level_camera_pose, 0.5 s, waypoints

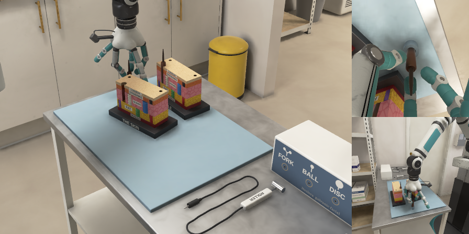R -147 705 1359, 0 100 0, 69 0 72, 29, tips 0 -22 147, 112 -36 129, 14 18 147, -13 18 147, -113 -37 129. Base. Camera 793, 0 54 84, 100 0 0
R463676590500600500569500572029t500500500i500500500m500500500r500500500l500500500 B500500500

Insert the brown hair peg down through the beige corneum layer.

R463677590500600500568500573000t500510500m493491500r507491500 B500499500
